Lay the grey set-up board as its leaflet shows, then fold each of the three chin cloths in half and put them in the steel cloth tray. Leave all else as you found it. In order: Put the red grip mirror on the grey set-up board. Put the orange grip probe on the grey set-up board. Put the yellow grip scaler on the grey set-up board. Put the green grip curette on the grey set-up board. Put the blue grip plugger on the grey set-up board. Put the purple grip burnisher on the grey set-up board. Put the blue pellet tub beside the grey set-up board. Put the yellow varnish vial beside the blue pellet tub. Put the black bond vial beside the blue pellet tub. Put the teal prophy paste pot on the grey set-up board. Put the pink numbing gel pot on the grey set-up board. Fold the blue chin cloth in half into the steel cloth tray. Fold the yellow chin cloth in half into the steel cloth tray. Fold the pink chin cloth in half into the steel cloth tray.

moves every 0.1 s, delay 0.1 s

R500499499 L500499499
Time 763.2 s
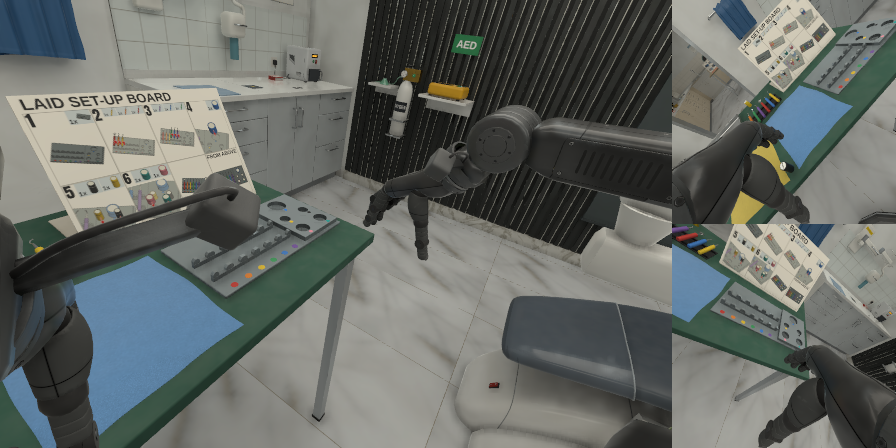C530 R537566359500600500435500576096t515488623i521606624m504606625r487607622l472604602e611514288 L463558281500600500565500424096t515512623i521394624m504394625r487393622l472396602e410509222 E459522

E509502
E530506
E562511
E596517
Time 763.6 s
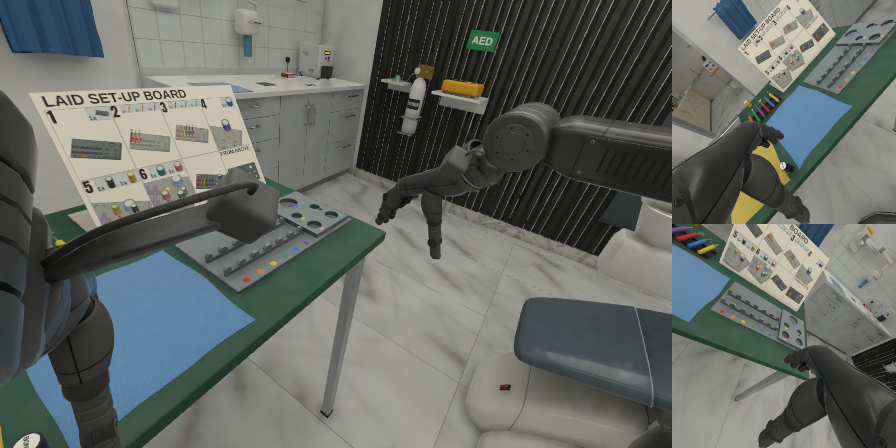C531 R545565356500600500440500580096t515488623i521606624m504606625r487607622l472604602e615513281 L466558284500600500560500420096t515512623i521394624m504394625r487393622l472396602e410509228 E462523

E625522
E644526
R499498499 E652528
E646527
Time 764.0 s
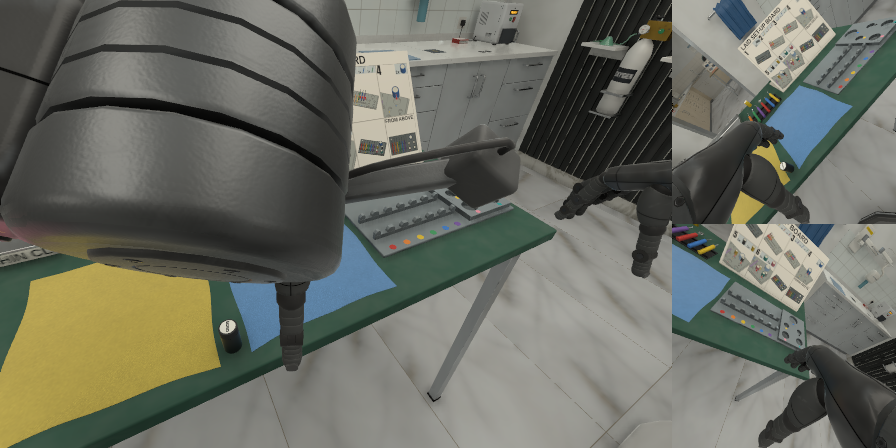C539 R604562320500600500486500599096t515488623i521606624m504606625r487607622l472604602e628511221 L499555295500600500514500401096t515512623i521394624m504394625r487393622l472396602e423506273 E491528

E628523
E599518
E563511
hold
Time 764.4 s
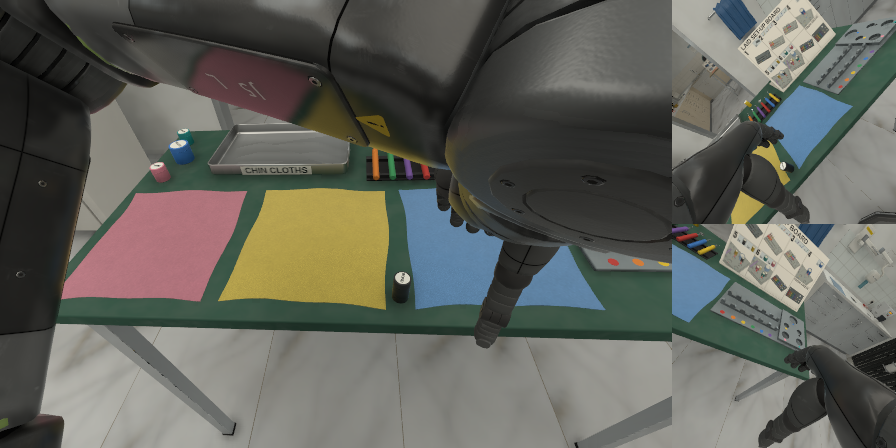C544 R638561259500600500537500593096t515488623i521606624m504606625r487607622l472604602e610509161 L535554289500600500463500407096t515512623i521394624m504394625r487393622l472396602e458504307 E522534

hold
hold
hold
hold
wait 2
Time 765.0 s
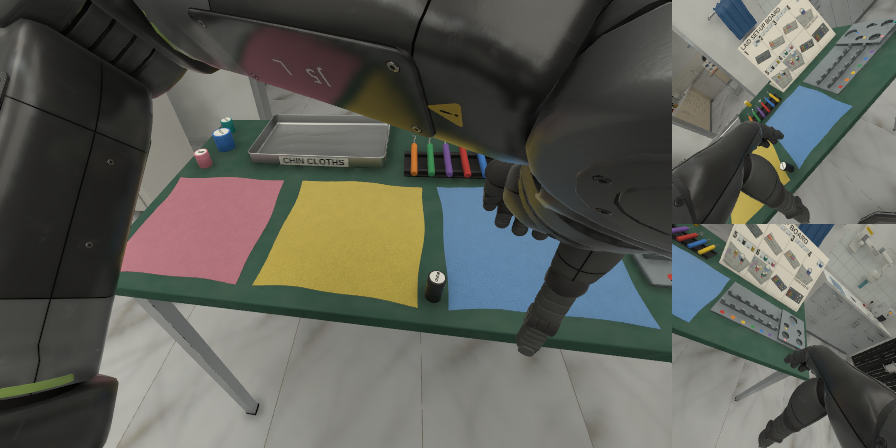C544 R640561249500600500543500590096t515488623i521606624m504606625r487607622l472604602e605509153 L539554286500600500457500410096t515512623i521394624m504394625r487393622l472396602e464504311 E526534

R498495499e504505497 L498495499
R498488499e509508494 L498488499e502496500
R498479498501500499500e513506493 L498480498501500499500e502492500
R498474498e514501494 L498475498e501487498
R498469499e513497497 L498470499e499482496
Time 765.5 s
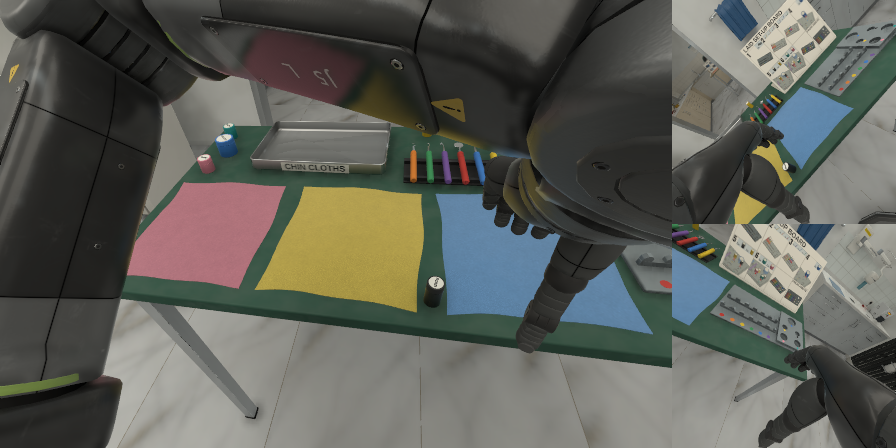C543 R641560251500600500543500590096t515488623i521606624m504606625r487607622l472604602e609515153 L540553288500600500457500410096t515512623i521394624m504394625r487393622l472396602e465507313 E526534

R499473500e511493500 L498473500e499482496
R499476501e509491500 L499476501e499481495
R499478501e508490500 L499479501e499481495
R499478501e507490501 L499479500e499481496
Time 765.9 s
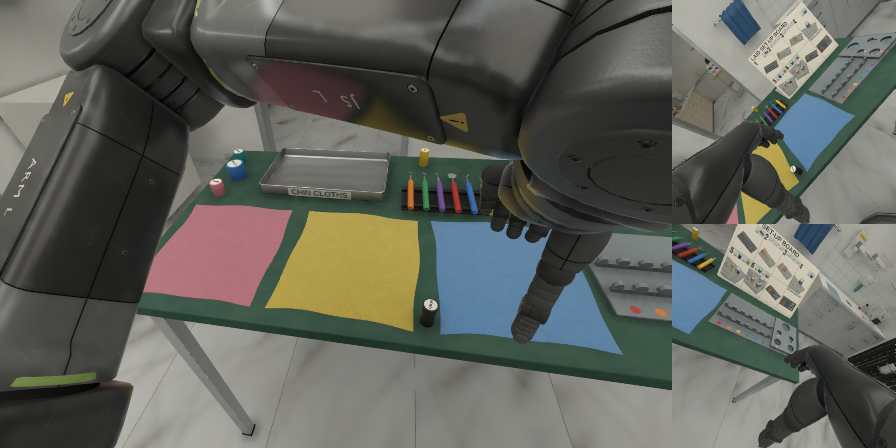C540 R644561256501600501544499590096t515488623i521606624m504606625r487607622l472604602e616524159 L543554294500600501456501410096t515512623i521394624m504394625r487393622l472396602e467511318 E526534

R499478501e507490501 L499478500e499481496
R499478501e506489501 L499478501e499481496
R499479501e506489502 L499479502e499482497
R500481501e506490502 L499482502e500484498
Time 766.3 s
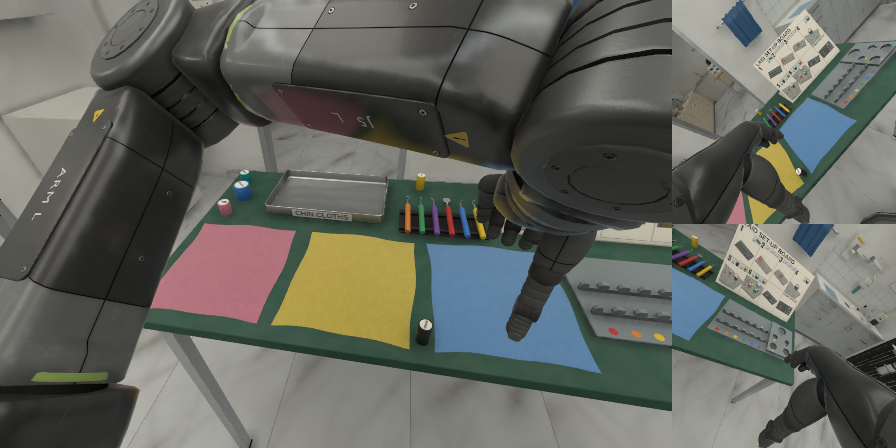C538 R646563261500600501544499590096t515488623i521606624m504606625r487607622l472604602e621531164 L546556299500600501456501410096t515512623i521394624m504394625r487393622l472396602e469514321 E526534

R500486502e506493502 L500486501499500500500e501486499
R500493502499500500500e505500503 L500494501e502494500
R499499501e503504502 Le502500500
Re501504501
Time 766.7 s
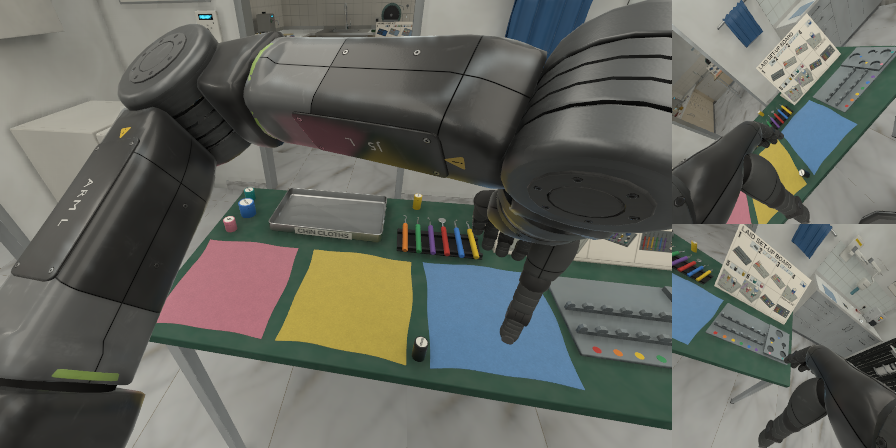C536 R649567265501600500544499590096t515488623i521606624m504606625r487607622l472604602e625537168 L548560303500600500456500410096t515512623i521394624m504394625r487393622l472396602e470518324 E526534

R498497501501500500500
hold
hold
R499498500
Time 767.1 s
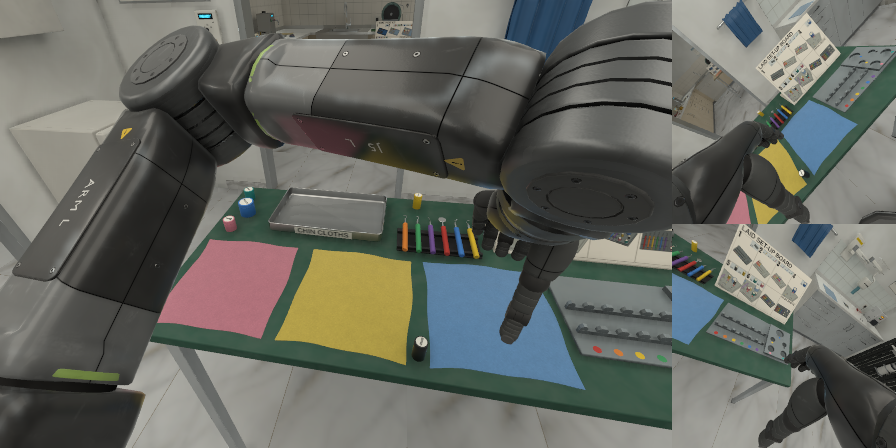C537 R648567265500600500544500590096t515488623i521606624m504606625r487607622l472604602e625538168 L547560302500600500456500410096t515512623i521394624m504394625r487393622l472396602e470518324 E526534

L499501498498500500500
L499503496494499499500
L500505493491499498500e498505503
L500507490488499498500e497503502
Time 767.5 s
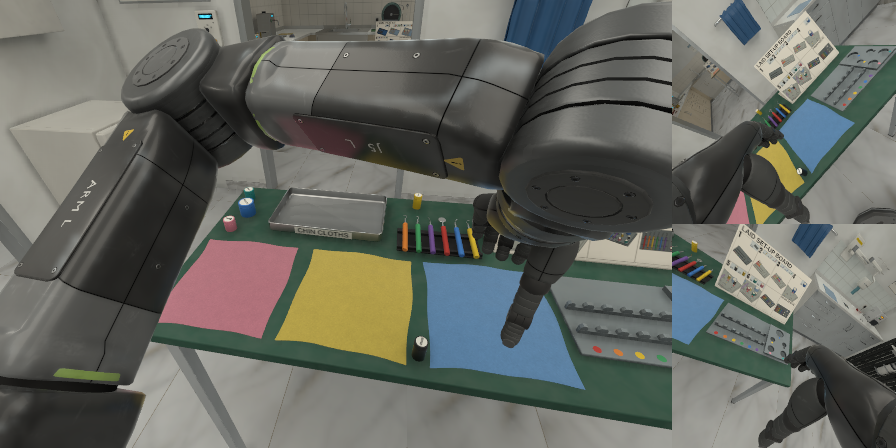C537 R648567265500600500544500590096t515488623i521606624m504606625r487607622l472604602e625538168 L548560301501600496456497410096t515512623i521394624m504394625r487393622l472396602e470519325 E526534

L500508486484498498500e496504503
L500508482481497497500e495508505
L501508479477495496500e493510506
L501506477474494496500e492511506
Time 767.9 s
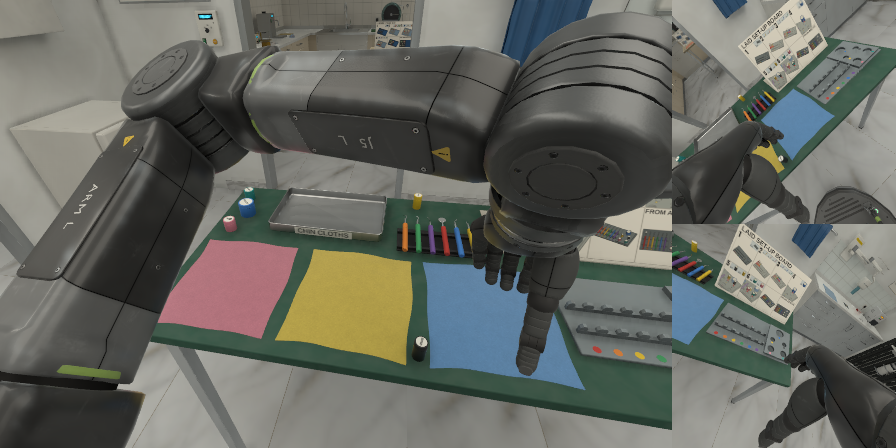C537 R648567265500600500544500590096t515488623i521606624m504606625r487607622l472604602e625538168 L548564295504597475459479412096t515512623i521394624m504394625r487393622l472396602e468522326 E526534

L502502474470492496500e491513507
L502497472467491496500e491514507
L503492471463488496500e489515507
L504486472461486497500e488516507
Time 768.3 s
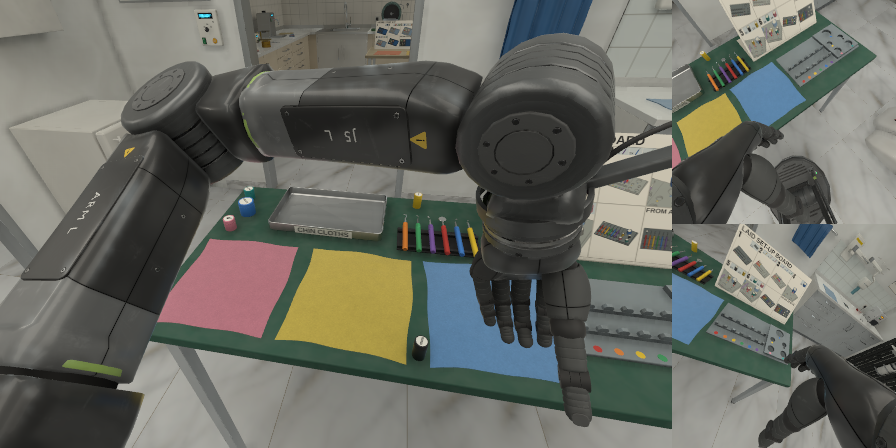C537 R648566265500600500544500590096t515488623i521606624m504606625r487607622l472604602e625538168 L550564282514578439466446423096t515512623i521394624m504394625r487393622l472396602e464526329 E526534

L506479476457484498500e488519507
L508470481454482499500e487521507
L510463490451479500500e485521506
L512458500450478502500e484521506
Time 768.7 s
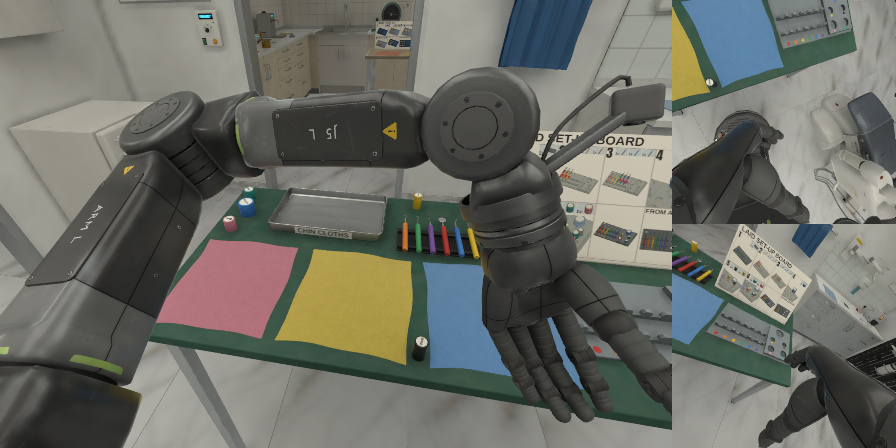C537 R648567265500600500544500590096t515488623i521606624m504606625r487607622l472604602e625538168 L554555271534530411477411461096t515512623i521394624m504394625r487393622l472396602e459534332 E526534

L513455513447476504500e482523505
L514455527444475506500e481523504
L514458543442474507500e479524503
L513466557442474509500e479524502
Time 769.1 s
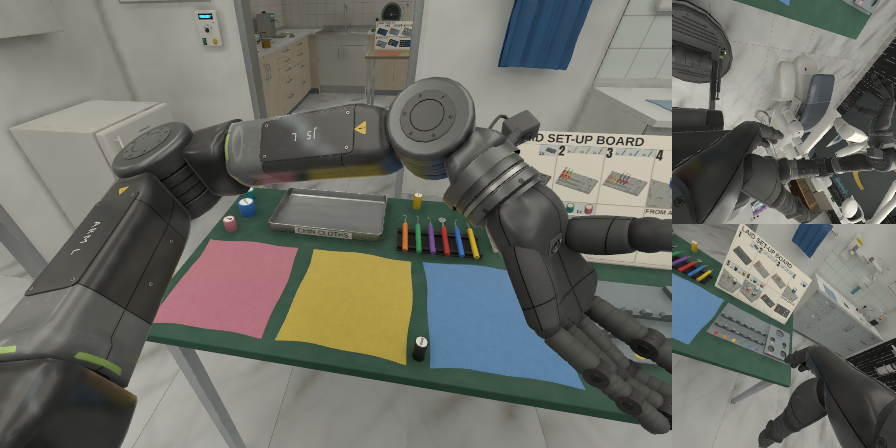C537 R648567265500600500544500590096t515488623i521606624m504606625r487607622l472604602e625538168 L561534276563469429485405528096t515512623i521394624m504394625r487393622l472396602e451542334 E526534

L510475571439474511500e481522500
L506488582437474512500e479523499
L501504589436474513500e478524498
L495522591436475513500e479524497
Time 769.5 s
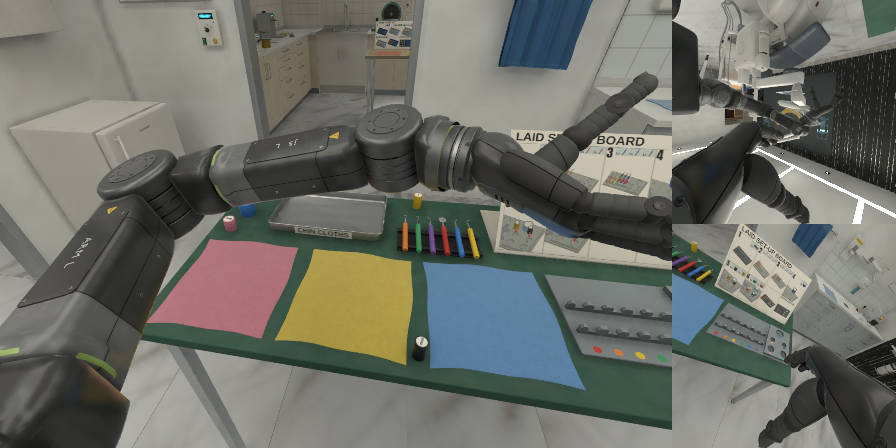C537 R648567265500600500544500590096t515488623i521606624m504606625r487607622l472604602e625538168 L567523306585448498474454585096t515512623i521394624m504394625r487393622l472396602e443551334 E526534

L488537589437476513500
L480553583437476514500
L473563575438475514500
L468563564447475514500e481517493
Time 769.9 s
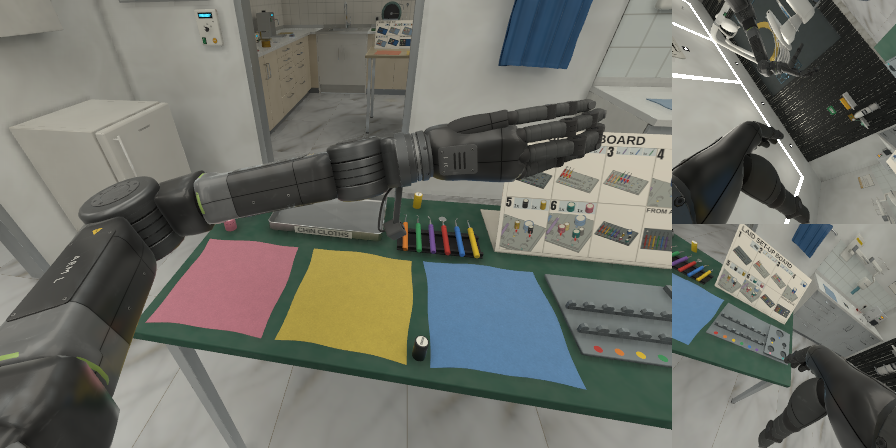C537 R648566265500600500544500590096t515488623i521606624m504606625r487607622l472604602e625538168 L563539345581495558445527579096t515512623i521394624m504394625r487393622l472396602e434559332 E526534

L465553554461475515500e488512495
L464541543474478519500e490508496
L462532533480483520500e493503497
L461529521480488521500e494500498
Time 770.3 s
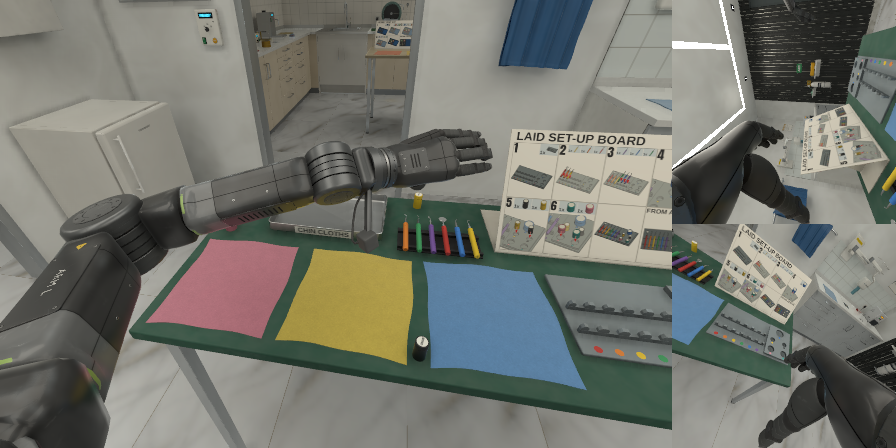C537 R648566265500600500544500590096t515488623i521606624m504606625r487607622l472604602e626538168 L548564369552550569416546530096t515512623i521394624m504394625r487393622l472396602e428564330 E526534

L461527510480492520500e494499498
L462524500480497520500e495500498
L463520492480501518500e495499498
L466516485481504516500e494499498
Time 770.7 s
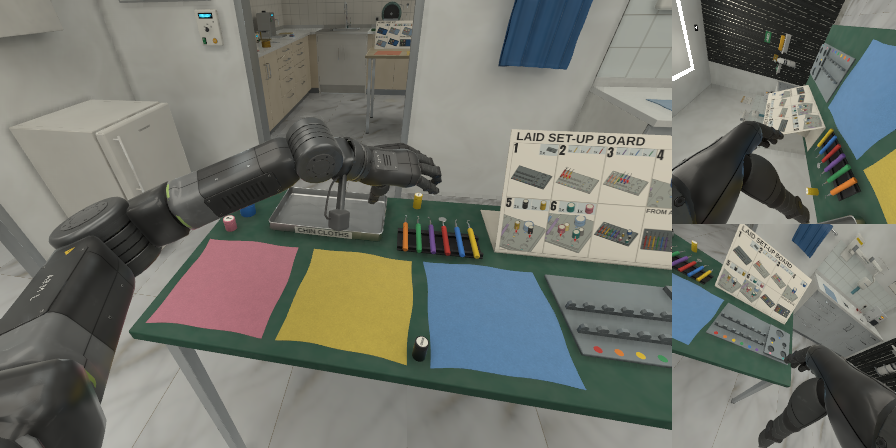C537 R648567265500600500544500590096t515488623i521606624m504606625r487607622l472604602e626538168 L532577374525580555403524509096t515512623i521394624m504394625r487393622l472396602e425564329 E526534

L467511480482507515500e494499498
L469506478483509513500e497499499
L472503477484510511500e498501499
L474500477486511509500
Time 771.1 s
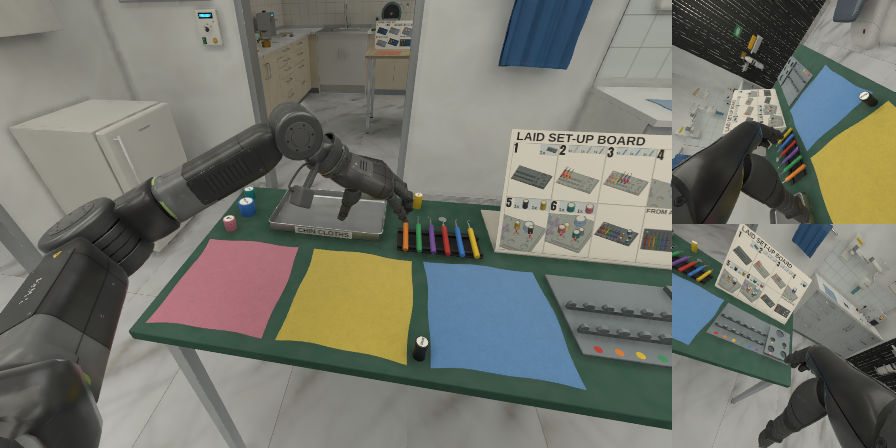C537 R648566265500600500544500590096t515488623i521606624m504606625r487607622l472604602e626538168 L518583365510595531401506514096t515512623i521394624m504394625r487393622l472396602e423564328 E526534

L476497478488512507500
L478495480489511506500
L481494482490510505500
L483494485491510503500
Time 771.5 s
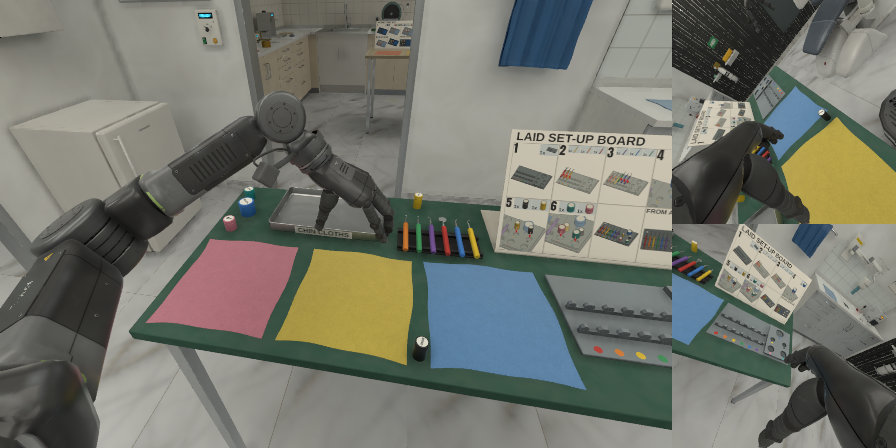C537 R648566265500600500544500590096t515488623i521606624m504606625r487607622l472604602e626538168 L507583355503599512405499530096t515512623i521394624m504394625r487393622l472396602e421564327 E526534

L486494488493508502500
L488495490495506502500
L492496493497505501500
L495497496498503501500
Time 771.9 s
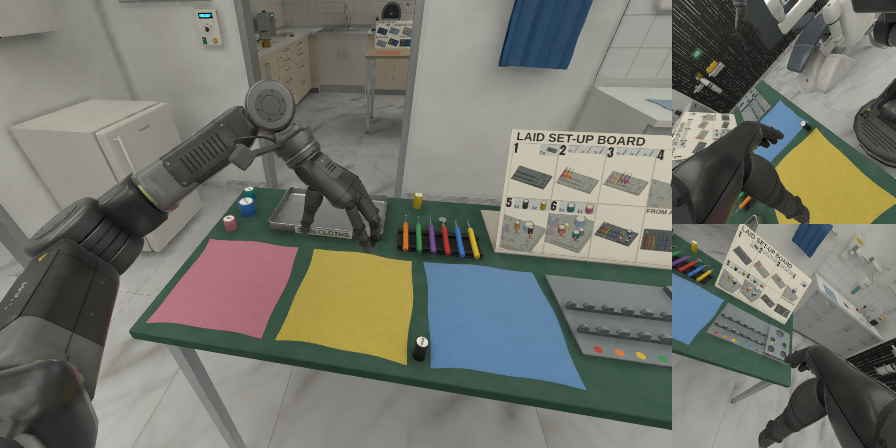C537 R648566265500600500544500590096t515488623i521606624m504606625r487607622l472604602e626538168 L501580349500600502409500541096t515512623i521394624m504394625r487393622l472396602e420563327 E526534

hold
hold
hold
B501499500
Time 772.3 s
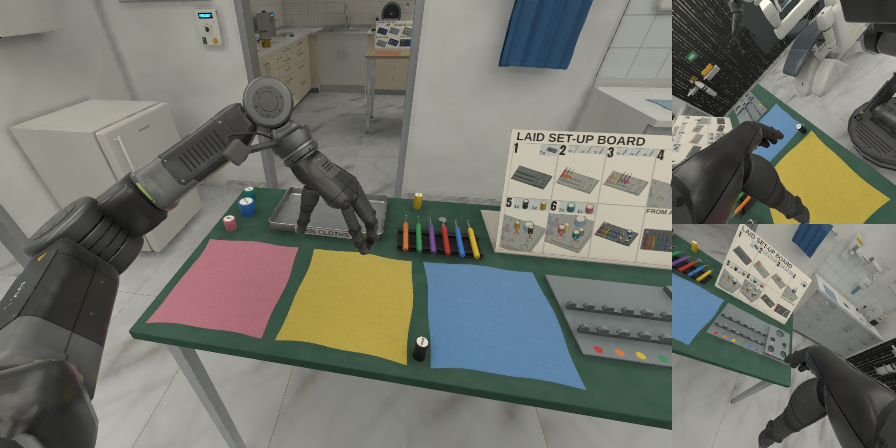C537 R648566265500600500544500590096t515488623i521606624m504606625r487607622l472604602e626538168 L500580348500600500410500544096t515512623i521394624m504394625r487393622l472396602e420563327 E526534

B504495502
B510488505
B516481509
B522474512
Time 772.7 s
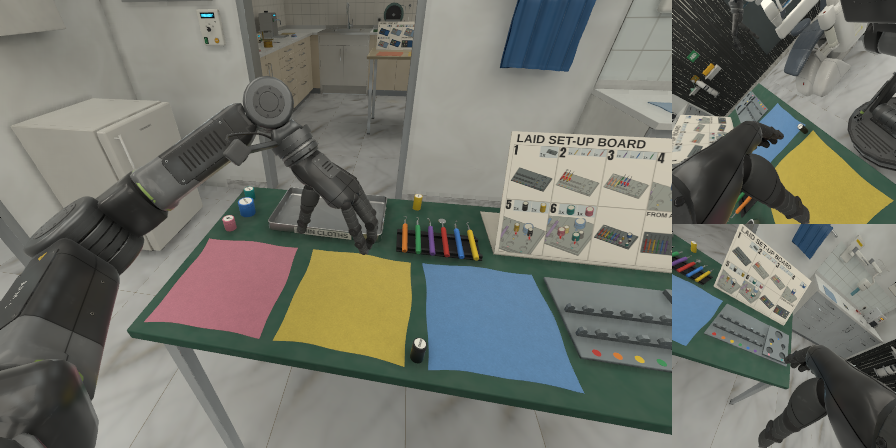C537 R649566265501600501544499590096t515488623i521606624m504606625r487607622l472604602e626538167 L501580349500600500410500544096t515512623i521394624m504394625r487393622l472396602e421563327 E526534

B528467515
L502500501 B533461517
B537456520
B541453521
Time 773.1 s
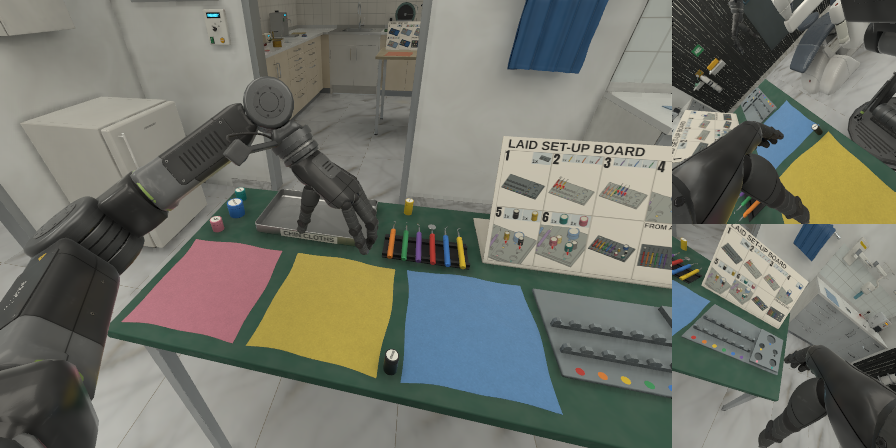C537 R649566265500600500544500590096t515488623i521606624m504606625r487607622l472604602e623538166 L500580349500600500410500544096t515512623i521394624m504394625r487393622l472396602e419563327 E526534

B544450523
B546447524
B547445525
B547446525
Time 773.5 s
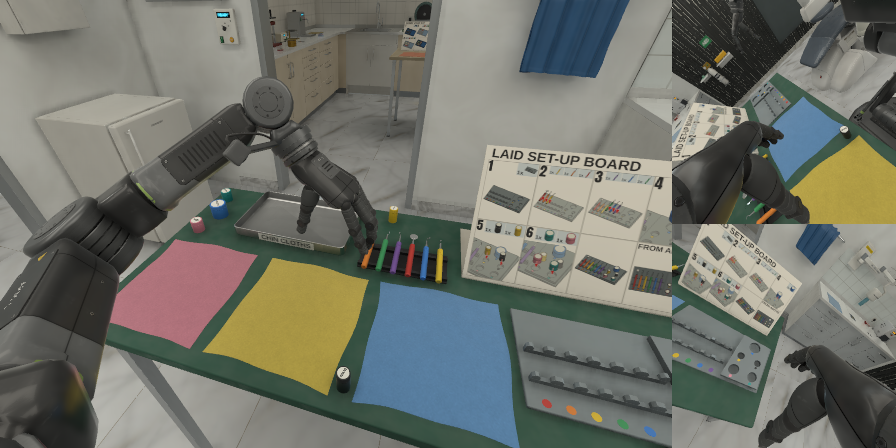C537 R649566265500600500544500590096t515488623i521606624m504606625r487607622l472604602e622538166 L500580348500600500410500544096t515512623i521394624m504394625r487393622l472396602e418563327 E526534

B547446525
B545448524
B543449522
B540453521
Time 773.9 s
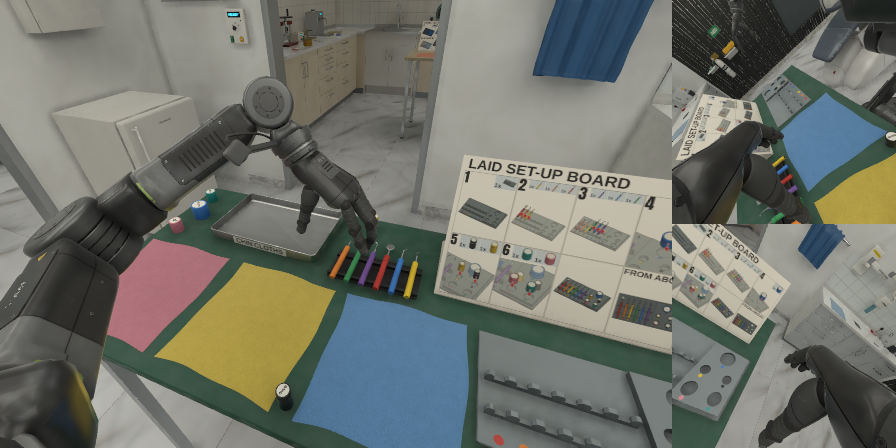C537 R648567265500600500544500590096t515488623i521606624m504606625r487607622l472604602e621538166 L500580348499600500410499544096t515512623i521394624m504394625r487393622l472396602e417563327 E526534

B537457519
B533462518
B528468515
B522474512
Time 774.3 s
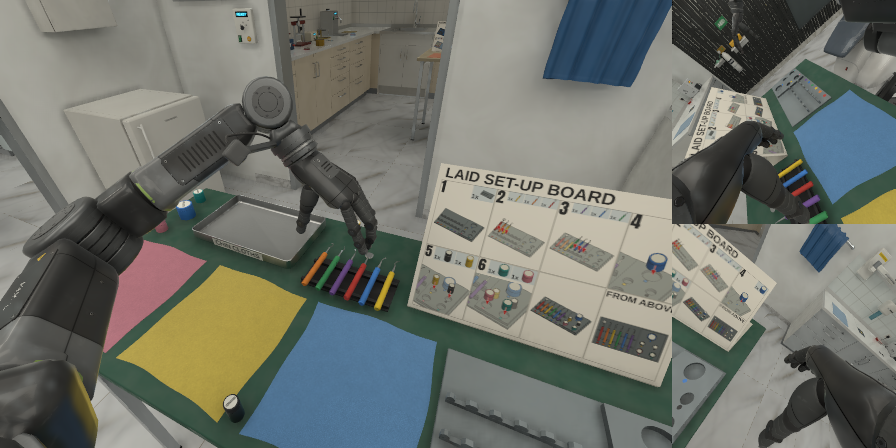C537 R648567265500600500544500590096t515488623i521606624m504606625r487607622l472604602e622538166 L500580349499600500410499544096t515512623i521394624m504394625r487393622l472396602e417563327 E526534

B517480508
B510488505
B504495502
hold
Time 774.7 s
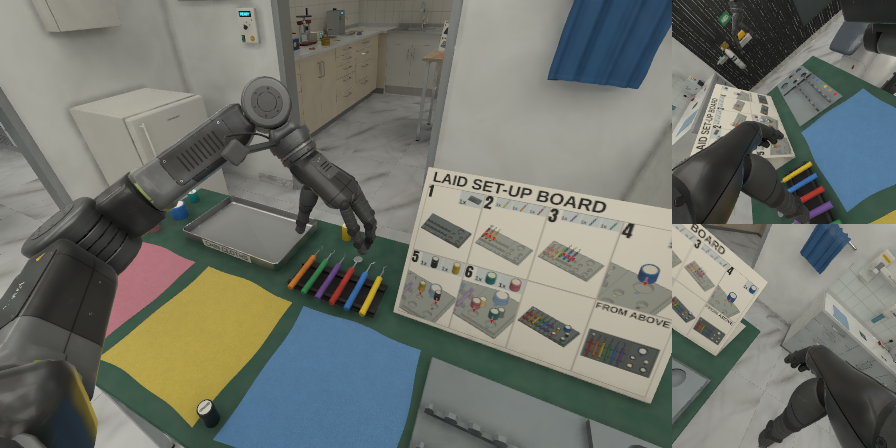C537 R648567265500600500544500590096t515488623i521606624m504606625r487607622l472604602e624538167 L499580348499600500410499544096t515512623i521394624m504394625r487393622l472396602e418563326 E526534

hold
hold
hold
hold
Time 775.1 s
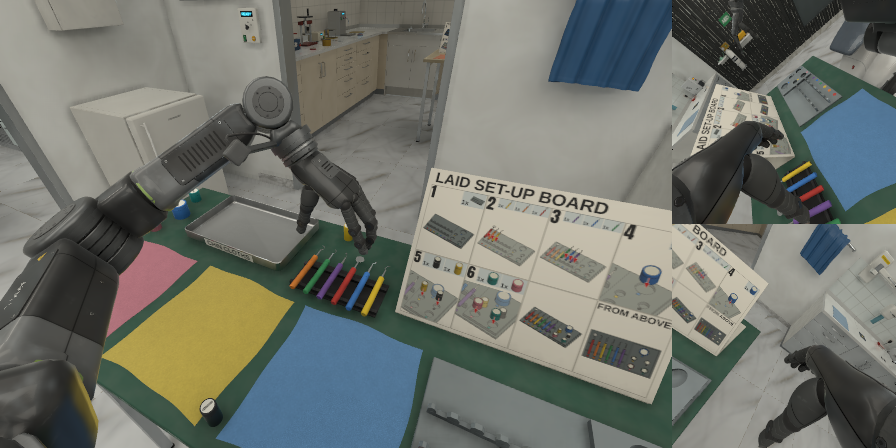C537 R649566265500600500544500590096t515488623i521606624m504606625r487607622l472604602e626538168 L500580349500600500410500544096t515512623i521394624m504394625r487393622l472396602e420563327 E526534

hold
hold
hold
E492507
E469523
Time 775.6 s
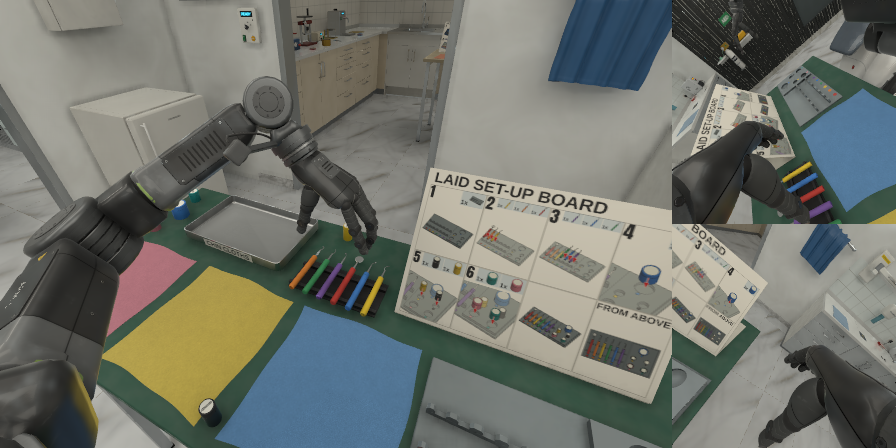C537 R648566265500600500544500590096t515488623i521606624m504606625r487607622l472604602e626538168 L500580348500600500410500544096t515512623i521394624m504394625r487393622l472396602e420563327 E526534

E441542
E423554
E428551
E452534
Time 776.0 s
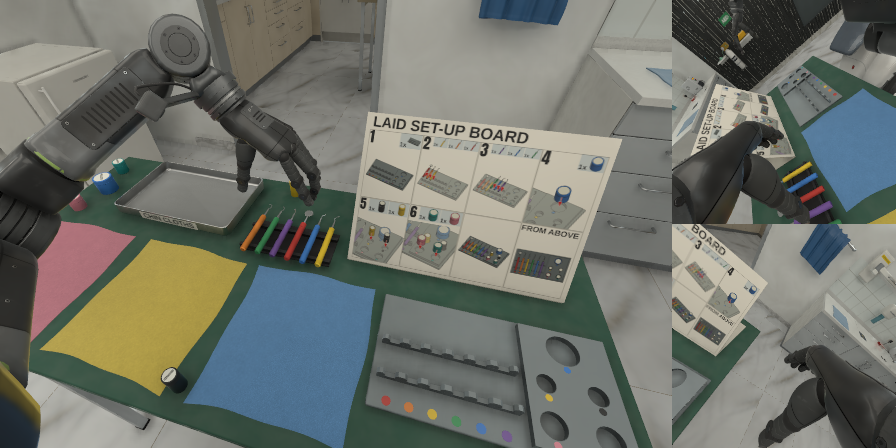C546 R636563299500600500522500597096t515488623i521606624m504606625r487607622l472604602e636534199 L473576347500600500402500522096t515512623i521394624m504394625r487393622l472396602e399559307 E513544

hold
hold
hold
hold
